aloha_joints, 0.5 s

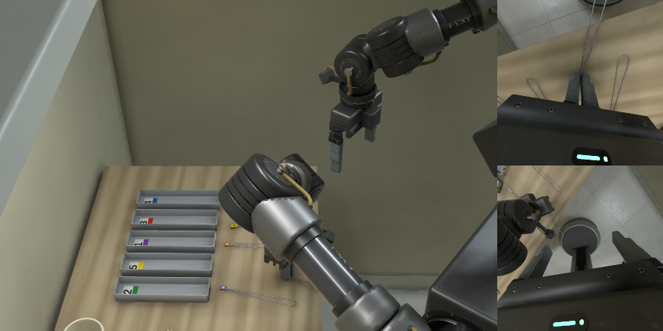R joints 157 8 -134 106 -40 55 -172, 443 -109 292, 0 0 -100, 0 -100 0, 110. L joints 116 -3 -129 96 -48 21 16, 505 29 12, 0 0 -100, -13 99 0, 6. Torso joints 596. Camera -138 865 1201, 51 -57 -64, -77 -64 -4
[2.018, -0.054, -2.247, 1.680, -0.834, 0.375, 0.278, 0.06, 2.735, 0.134, -2.332, 1.857, -0.707, 0.964, -3.010, 1.00, 0.596]

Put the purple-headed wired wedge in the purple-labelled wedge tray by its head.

[2.069, -0.043, -2.224, 1.690, -0.850, 0.420, 0.253, 0.00, 2.738, 0.135, -2.330, 1.859, -0.707, 0.964, -3.008, 1.00, 0.595]
